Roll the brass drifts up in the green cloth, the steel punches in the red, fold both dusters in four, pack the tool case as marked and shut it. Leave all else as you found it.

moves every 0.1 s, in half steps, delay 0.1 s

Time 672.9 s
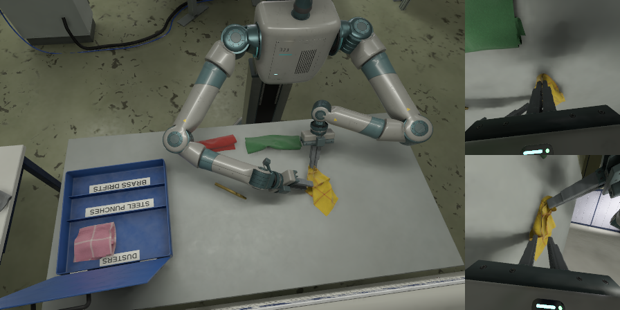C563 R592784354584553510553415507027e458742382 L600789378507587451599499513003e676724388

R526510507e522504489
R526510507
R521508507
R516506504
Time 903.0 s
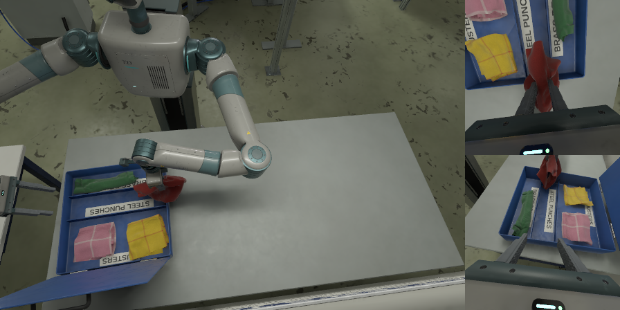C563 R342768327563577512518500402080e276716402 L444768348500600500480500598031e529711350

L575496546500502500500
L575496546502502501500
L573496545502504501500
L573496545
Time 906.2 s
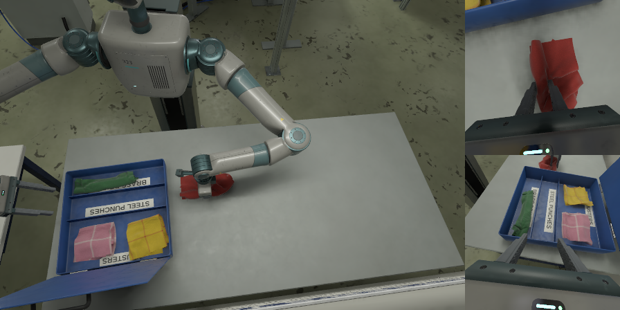C563 R342768327563577512518500402080e276716402 L482793347500600500487500599031e563722375

hold
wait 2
L502500501500500500510
L502500501500500500505
hold
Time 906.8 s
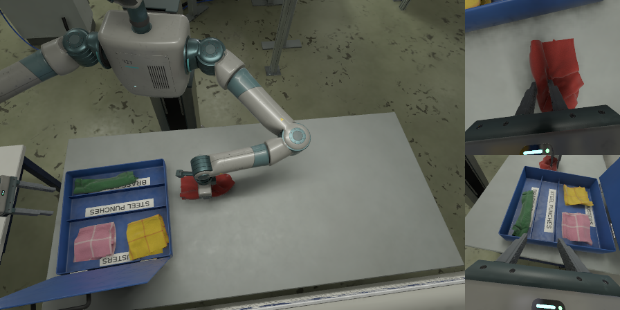C563 R342768327563577512518500402080e276716402 L482794347500600500487500599039e563722375

hold
L501500503500502500508
Le497496496
hold
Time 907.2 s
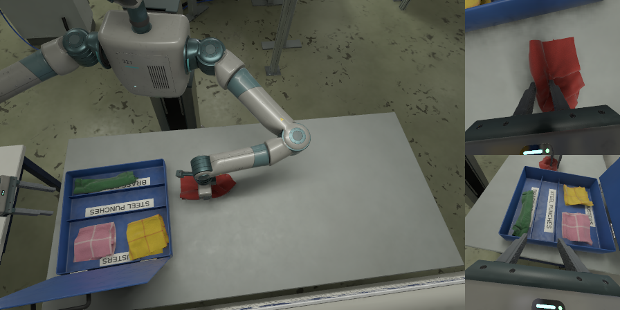C563 R342768327563577512518500402080e276716402 L482794347500600500488500599044e563722375

hold
hold
L499492502
L499482502500500500503
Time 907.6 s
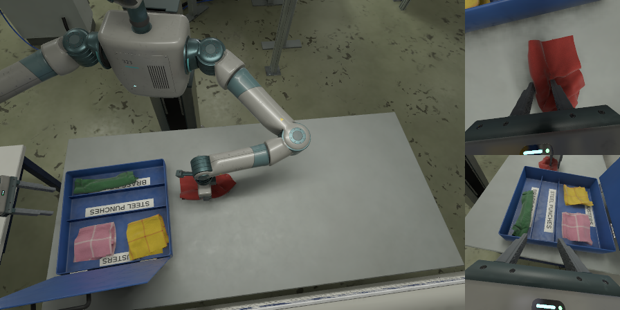C563 R342768327563577512518500402080e276716402 L482794347500600500488500599044e563722375

L499468502
L501456503
L502450501498500499497
L502446501
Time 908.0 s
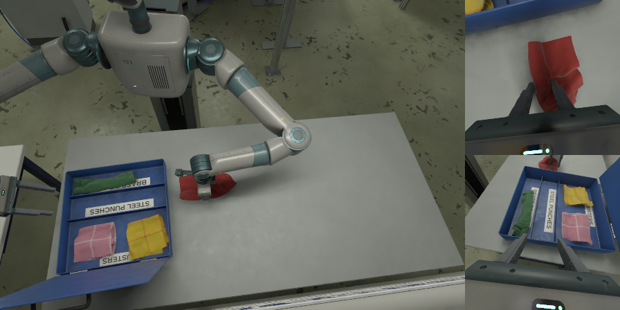C563 R342768327563577512518500402080e276716402 L482790347500600500488500599047e563719374

L501444503
L501444503
L501444503
L501444503
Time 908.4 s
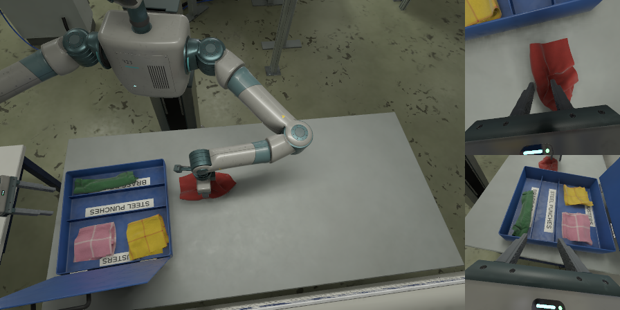C563 R342768327563577512518500402080e276716402 L482781347500600500488501599044e563715373

L501450503
L500458500500500500503
L501474503
hold
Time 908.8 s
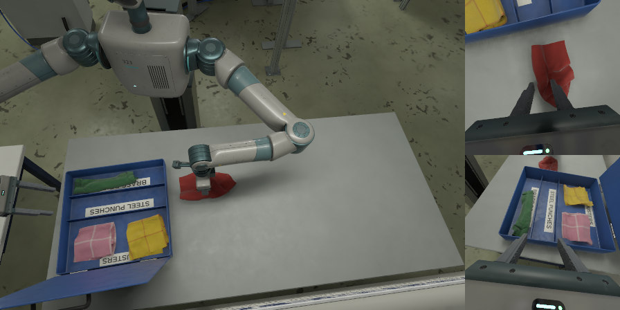C563 R342768327563577512518500402080e276716402 L482774347500600500488500599047e563712373

hold
hold
hold
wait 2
B499502501
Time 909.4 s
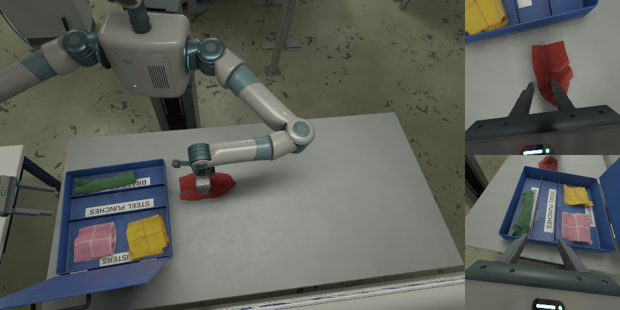C563 R342768327563577512518500402080e276716402 L482773347501600500488500599047e563712373

B496510506
B490523513
B483537520
B478548525
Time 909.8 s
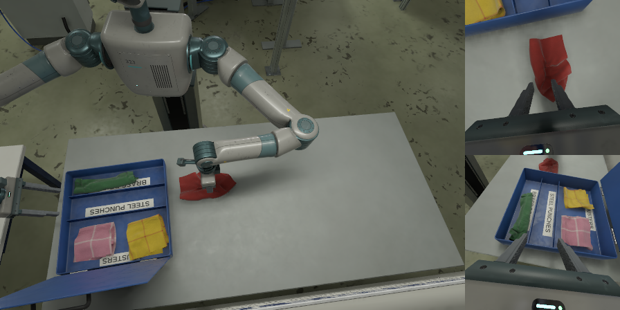C563 R354769327563576514521500402080e286716400 L493773351501600500485500599047e574712381

L510498506 B475555529
B474557531
B474555531
B477550528
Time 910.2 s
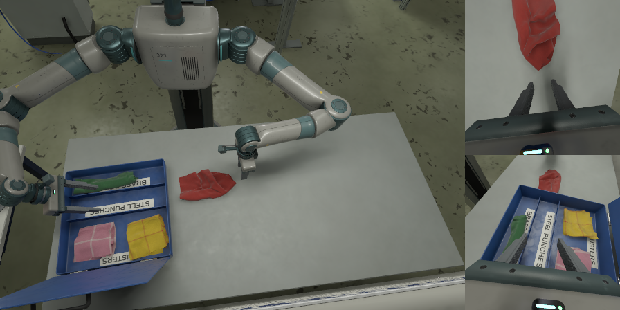C563 R391767332561577519530500405080e316716398 L528773368500600500476500597047e604712403

B481542524
L496498500500500500500 B486531518
B492517510
hold
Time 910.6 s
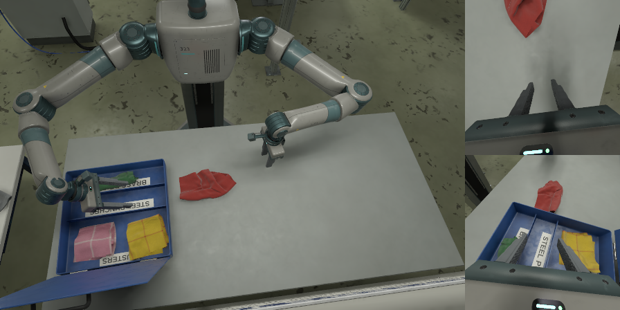C563 R413767336560577523535500406080e334716397 L548773379500600500471500596047e622712418

R489502499
hold
L503498504
hold
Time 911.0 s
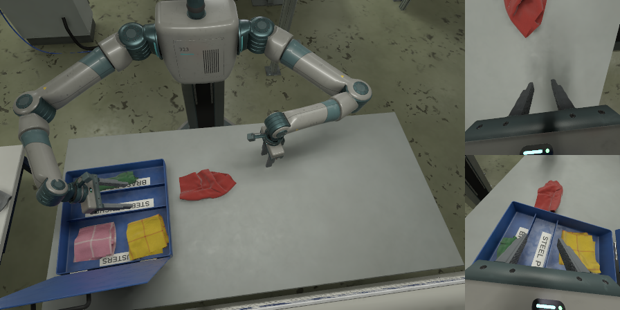C563 R411768335560576523535500406080e334716397 L546773378501600500471500596047e621712417

hold
hold
hold
hold
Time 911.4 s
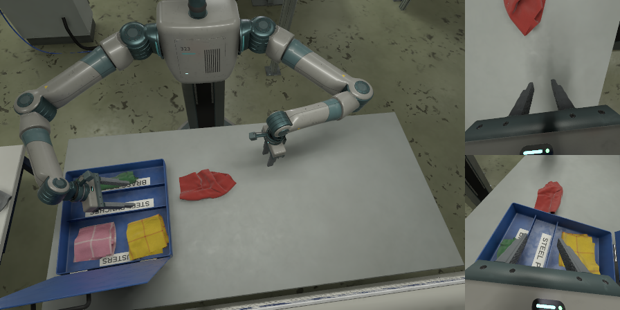C563 R412768336560577523535500406080e334716397 L547773379500600500471500596047e622712418

R512498511499502506495 L489498503498492499497
R527498522496506511500 L477498503498484499500
R547498535494510519493 L459498504497472498500
R558498544493512526500 L444498506495462497497
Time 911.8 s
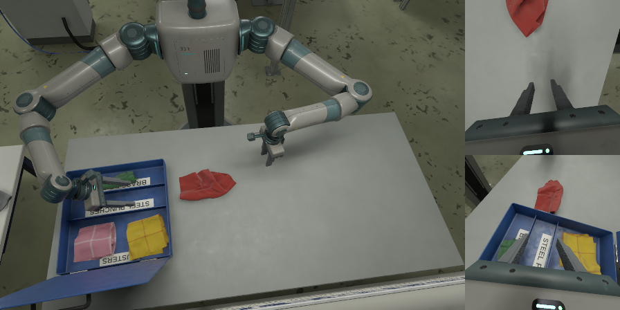C563 R414768338557580520533501405069e333715398 L544773379501600499465501594044e620712416

R568498550492514530493 L434498504495456497500
R572498552491514532500 L431498505495452497497
R573498554491516532493 L431498505495452497500
R573498554491516532500 L431498505495452497500
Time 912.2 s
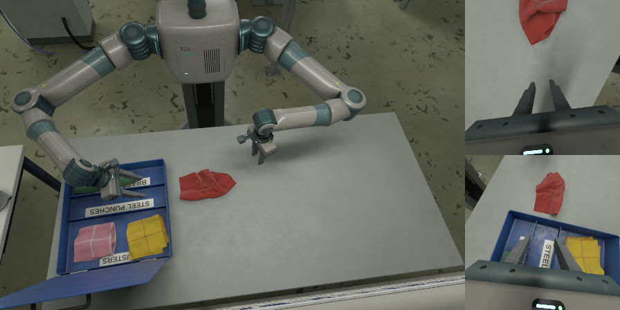C563 R425768345544589513525501403055e335712396 L534773379503600497444504583038e612714407

R573500554491516532493e543480451 L429500504493452496500
R573500554491514532500e553478442 L430500502493452496496
R565506548492512530493 L434504500494452499500
R556510543493508526500 L439506498494452503500e446496456
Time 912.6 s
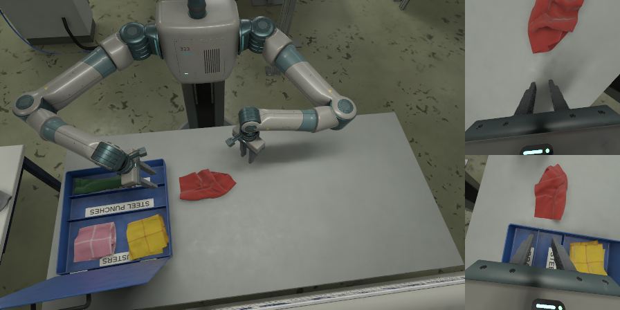C563 R435769353529595506517501402041e341709389 L523773379506600495425508566034e602715397

R549514534495506520497 L443508496493452505500
R544518532496504519495 L444508494492452507497
R541520530497504517500 L446510490491452509500
R537522528497502517500 L447512489491452509500
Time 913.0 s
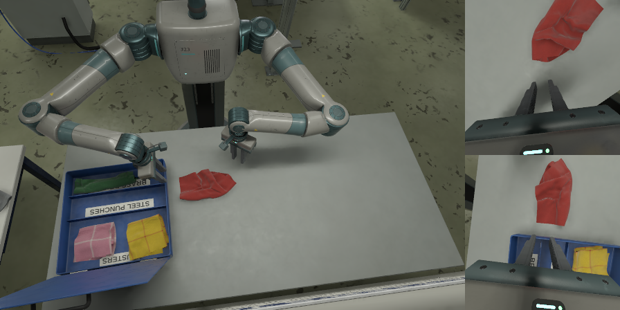C563 R443771357519598503514500401036e349709382 L514775378505600492411508545031e595716392

R537524528498502515500 L450514488491452509500
R538524526498502515500 L450514488491452509500
R538524526498502515500 L450514488491452509500
R538524526497502517497 L448512487490454510496
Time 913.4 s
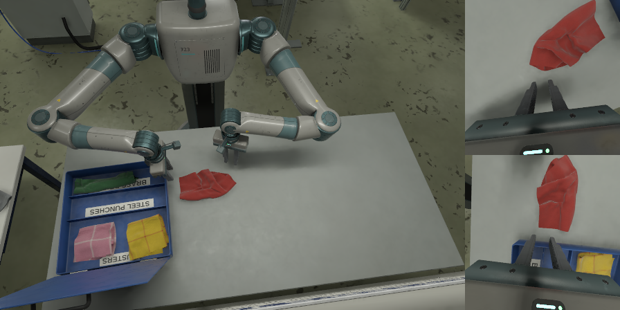C563 R448775361511599502513500401036e358710376 L507777376503599489402506521031e588719388

R538524526497502517500 L450512488490454510500
R538524526497502514500 L450512488491454509500e454510479
R531520522498502512500 L457510490492460507500e462504481
R524516518499500511500 L465508492493468505500e468500484
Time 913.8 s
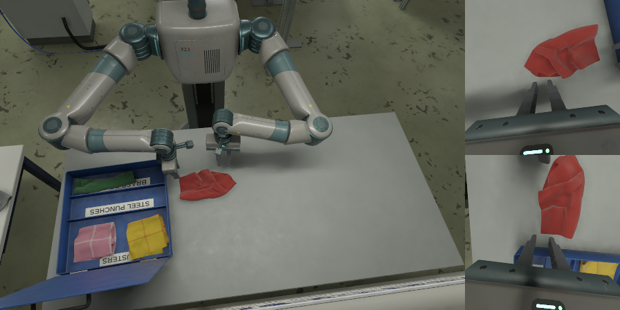C563 R454779364503600500512500401033e367711370 L499779374502599485400502497027e581722385

R515510511
hold
L496500503
R503498504
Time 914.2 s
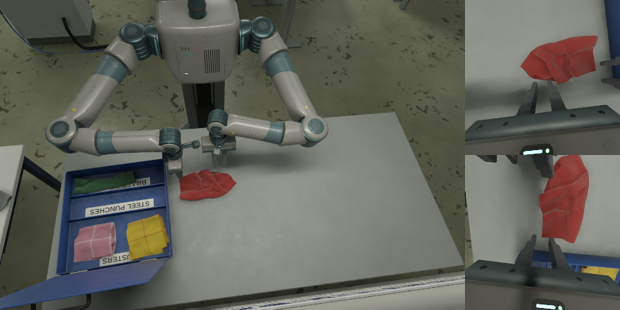C563 R456780365500600500512500401033e371712368 L496780373502598483401500488027e579722384

hold
hold
R501502503 L501502498500508500500
R502506501 L503506495500516500500
R502512501 L505510491500530500500
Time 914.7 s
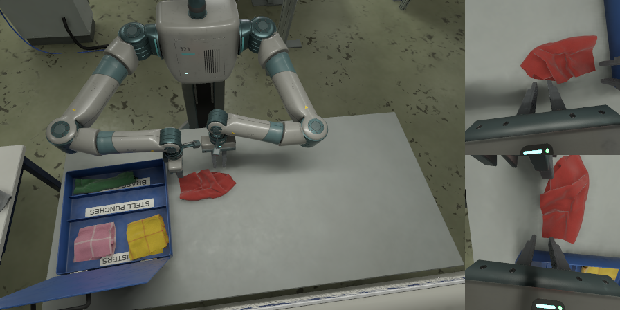C563 R456781365500600500512500401033e371712368 L496780373502598483401500490027e579722384

R502514501 L505514487500540500500
R502518501 L506516485500546500500
R502518501498500499497 L505518482499550502500
R502520501 L505518482499550502500
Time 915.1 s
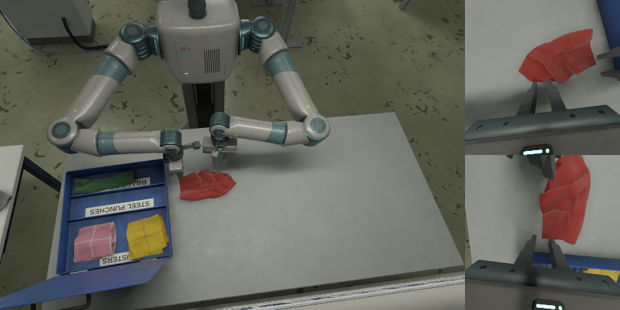C563 R456783365500600500512500401032e371714368 L497782371499599483400500510027e582722386

R502520501 L505518482499550502500
R502522501 L504518484500550500500
R502522501 L503520486500550500500
R502522501 L503522486498544499500
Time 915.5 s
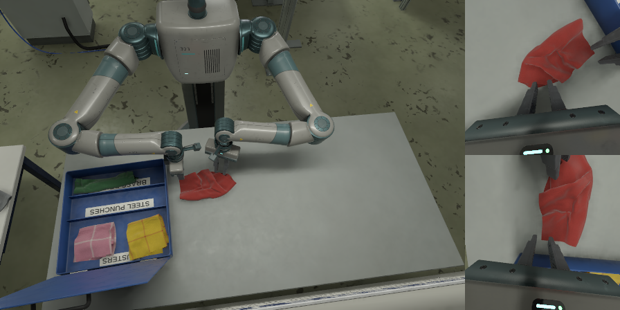C563 R456786365500600500512500401030e371716369 L498785368494599484407500536027e586722388

R502524501 L502524488497536501500
R502528501 L500528491496520503500
R502532501 L499530493495508504500
R501530503 L497528496495498504500
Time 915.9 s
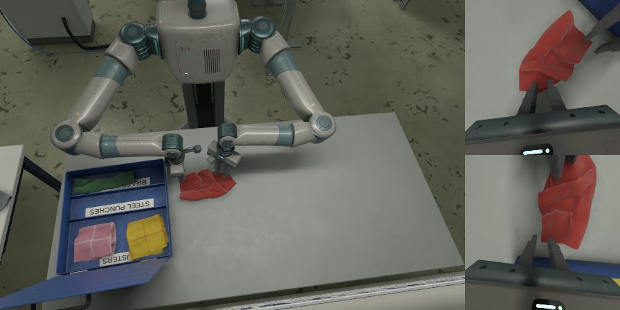C563 R456790365500600500512500401030e372718369 L498789366491598485414500552027e588724390

R501524503 L499522497
L500514500497496501500
L500506500
hold
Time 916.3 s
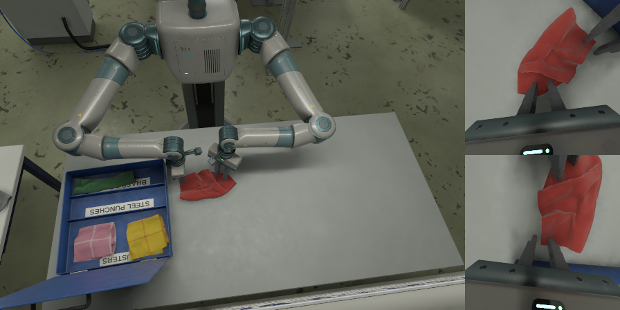C563 R456794365500600500512500401030e372720369 L498793365489598483414500550027e588727391

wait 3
R499500502 L499500502
R499504502 L499504502
L499506502
R501504503 L499508502
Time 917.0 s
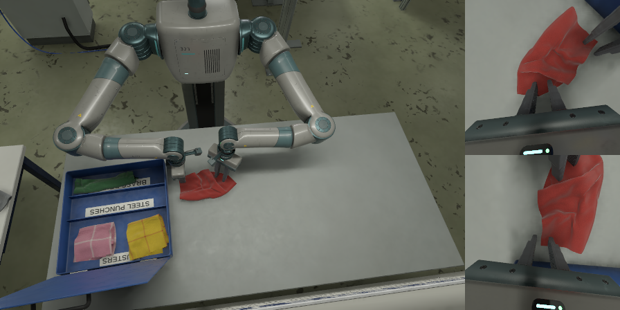C563 R456795365500600500512500401030e372721370 L497794365490598482413500550027e588727391

L500506500
L500506500
R500504500500500500494 L500506500500500500495
R501504498
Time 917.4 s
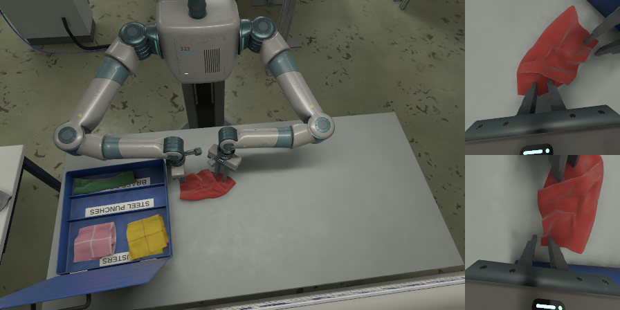C563 R456795365501600499512499401024e372721370 L497794365490598482413500550023e588728391

R500502496502500501495 L499506502500500500494
R501502494 L499504502
R501504494502500501494 L501504503500500500496
R501504494
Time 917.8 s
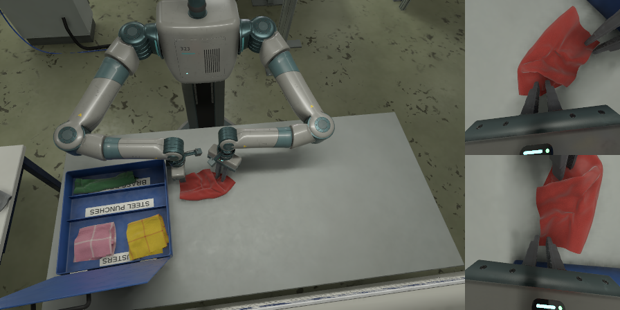C563 R457795364500600500512500401013e372721369 L497794365490598482413500550013e588728391

R500502491500500500494 L501504503500500500493
R501502489500500500494 L501504503500500500494
R501502489 L501504503500500500495
hold
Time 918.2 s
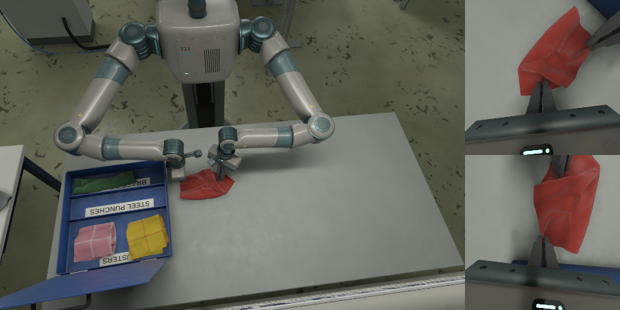C563 R457795362501600500512500401006e372721369 L497794365490598482413500550002e588728391

R500504496
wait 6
R500502500 L501502503
R500500500 L501498503500502500500
R499496497499502502500 L503494502502504501500
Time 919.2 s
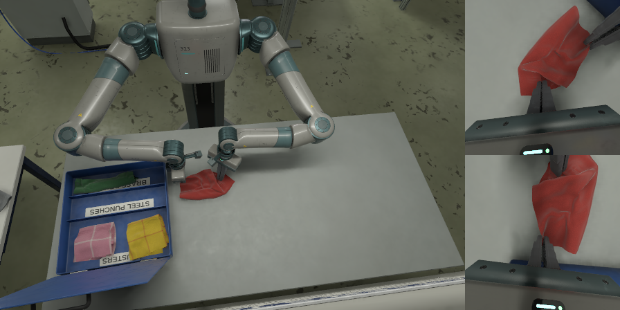C563 R457795362501600500512500401006e372721369 L497794365490598482413500550002e588728391

R499490497 L506488501503508499500
R500484496 L507480499504510497500
R500478496 L507474499504512497500
R500476496501500503500 L510472499504512497500
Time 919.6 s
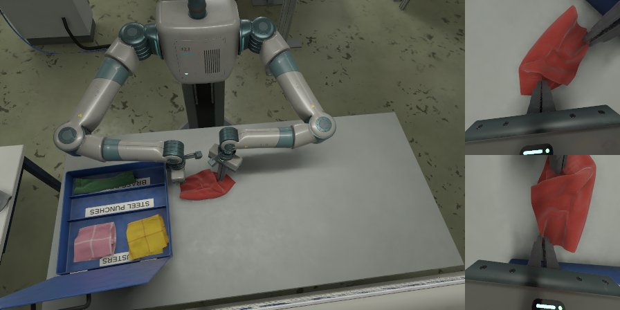C563 R457793361500600500512500401006e373720369 L498792364490598484416500554002e589726390

R500470491 L515468494505520498500
R502464485503500502500 L519466490507526499500
R501460478506500501500 L524462486510534499500
R501458473507500499500 L526462482512538500500
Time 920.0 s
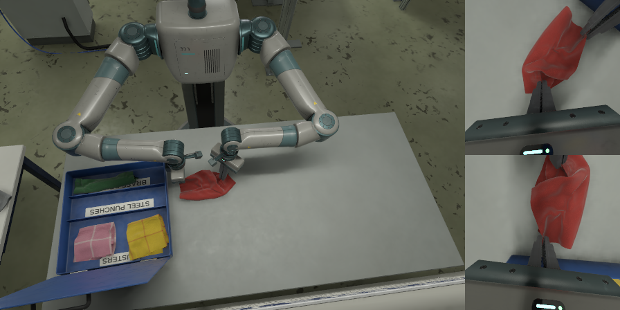C563 R457788359499600501511501401006e373717368 L501788363489599489423498563002e591721391

R501458473509500500500 L527460481512540500500
R502456471 L530460480512540500500
R502456471506500501500 L530460480509540500500
R502458471506500501500 L529460482509538500500
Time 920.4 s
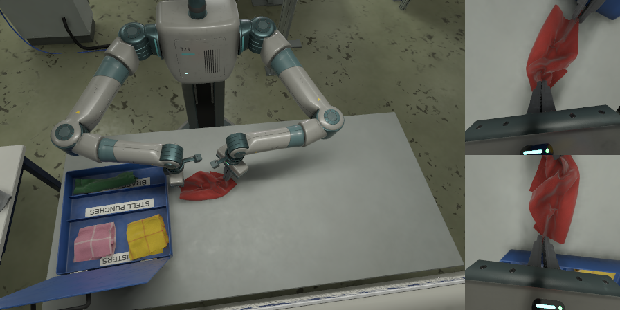C563 R457782354499600505512505401006e375713367 L505782359488599497438494578002e593716391

R499464477506500501500 L524466486507534499500
R499470481 L518472487507526499500
R499480490
R500488496 L506490497503508499500
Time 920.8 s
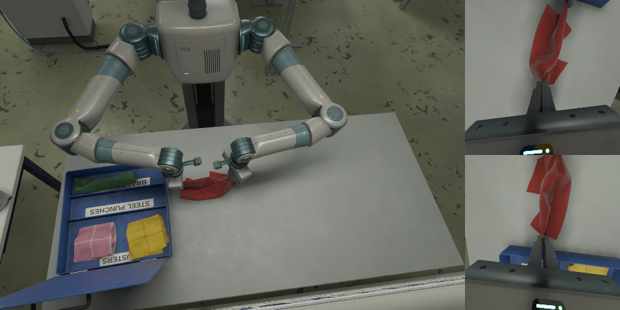C563 R457778351498600508512508401006e376710366 L508777357488599503450491586002e594713391

L502496501
hold
hold
hold
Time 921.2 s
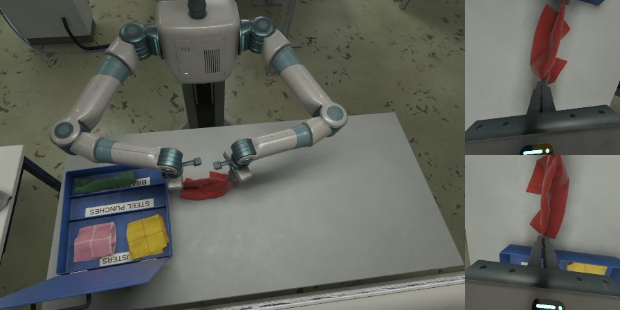C563 R457777350498600508512508401006e376710366 L509777357488599504451491587002e594713391

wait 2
R500494496503500499500 L503494495500504500500
R502488488 L505488487502508501500
R503480474504500497500 L507478474502514501500
R505474466505500496500 L510472466503518502500
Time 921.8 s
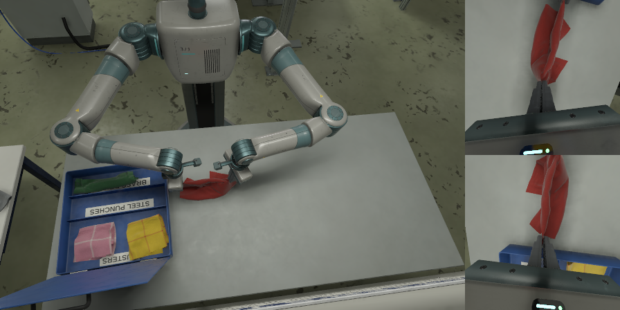C563 R457776349499600509512509401005e376710366 L509776356488599504453490588002e593712390

R506470460505500496500 L511468460503520502500
R506468457505500496495 L512468458503520502500
R507466456505502496500 L512468458503520502500
R507468456506502494500 L513468457503520502500e478476483
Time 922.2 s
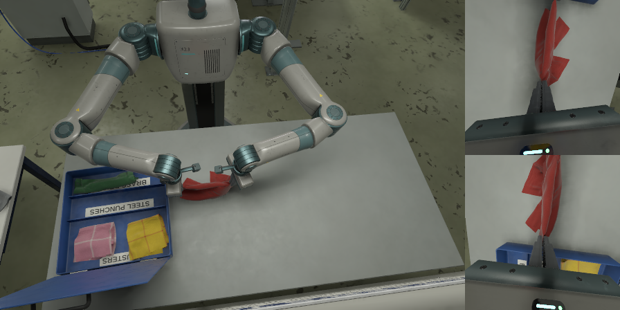C563 R458772343501599512512512401002e378708365 L511772350487599508462488592002e591710389

R506470457506502494500e515484494 L512468458503520502500
R505472459504500493500 L510470457503518504500
R505472459505500491500 L509472459502516505500
R506474460505500491500 L508476461502516505500
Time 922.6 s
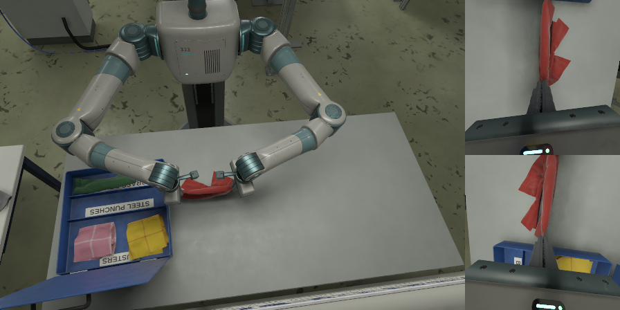C563 R459768336504599515512514402002e380705364 L512768343487599511472486595002e588705387

R506476460505502491500 L508476461501514507500
R506476460503502490500 L508476461501514507500
R502480467502502492500 L507478467502512505500
R502484476502502492500 L505482475
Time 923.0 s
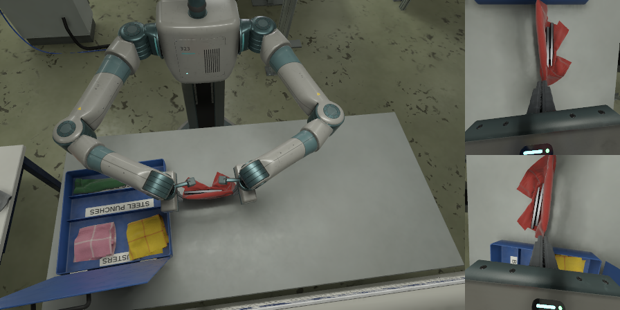C563 R460764330509598518512517402002e382705364 L513764336484598513480484597002e586704385

R502488485 L503488486501506503500
hold
hold
hold
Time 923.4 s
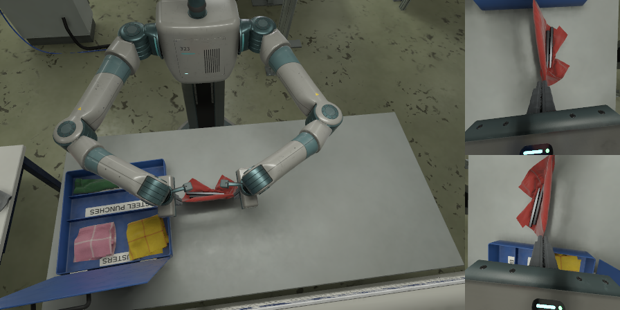C563 R460763327512598518512517402002e382705363 L514763334483598514483483597002e585704385

hold
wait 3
R501498503502500501500
hold
hold
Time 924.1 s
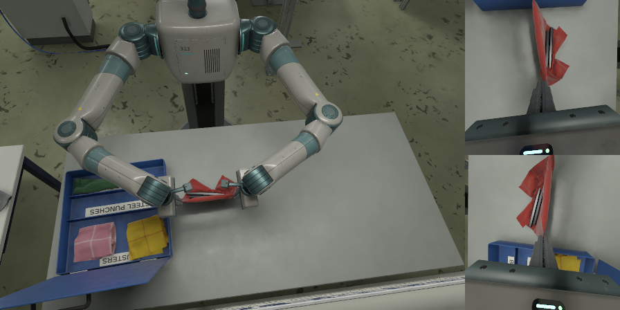C563 R460763327512597519511518402002e383705363 L514763334483597514483483597002e585704385

L499498502
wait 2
R499494511497500501500 L499492511498500499500
R496490519 L497488517497502498500
R495484529493500501500 L498482529495502497500
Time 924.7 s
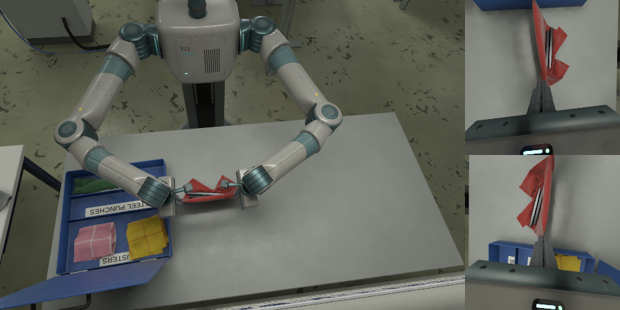C563 R460763327511598519511518402002e382704363 L514763334483598514483483597002e585704385

R493478537493500501500 L496478537494502494500
R493474542492498502500 L494474543494502494500
R492474543492498502500 L495472545494502494500
R493474544492498502500 L495472545493504496500
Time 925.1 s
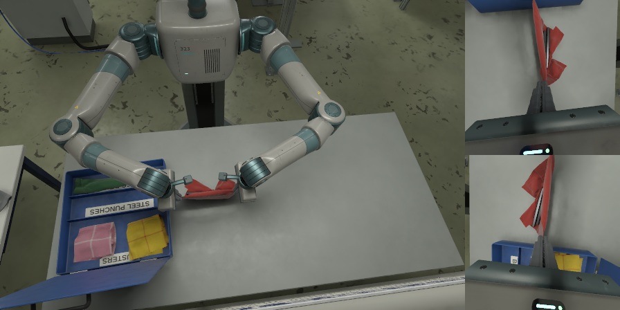C563 R459760332511598515512513402002e378703365 L513760339486598511484487598002e588702386

R493472546492500502500 L495472545493504496500
R493472546492500502500 L495472545493504496500
R493470544492500502500e481480505 L496472544494502494500
R493470542492500502500e483480506 L494470543494502494500
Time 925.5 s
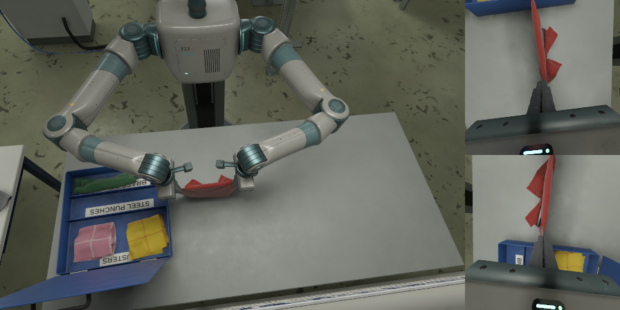C563 R458756339509599510512509401002e374701366 L512756345488599507485491599002e591699388

R494470540492498502500 L495470541494502494500
R495470538 L496470537493502496500
R497470535495500502500 L498472533495502497500
R496470532496500503500 L499472531497502498500
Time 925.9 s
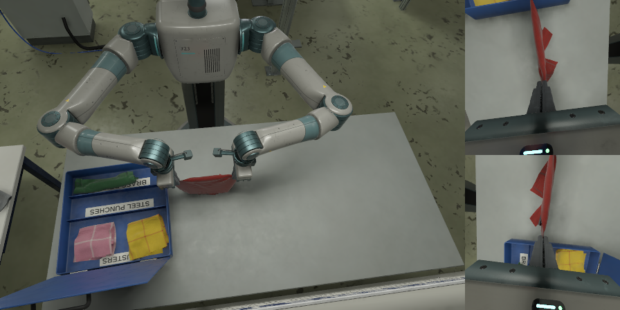C563 R457752344508599506513505401002e372697367 L512752351491600504486495599002e592696389

R497470530 L497470530497502496500
R495470529497500501500 L498470529
R496470528497500501500 L496468528
R496468528 L496468528499502497500
